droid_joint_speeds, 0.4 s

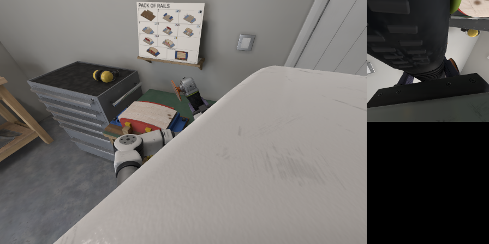R joints 26 79 100 97 15 -94 64, 561 -613 229, 86 -51 6, 51 81 -31, 61. Torso joints 668. Base. Head -52 42. Camera 223 -67 666, 46 -58 -67, -79 -62 0

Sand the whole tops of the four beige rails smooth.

[-0.09, -0.19, -0.09, -0.07, 0.24, 0.26, -0.63, 0.54, -0.001, 0.000, 0.000, 0.000, 0.00, 0.00]
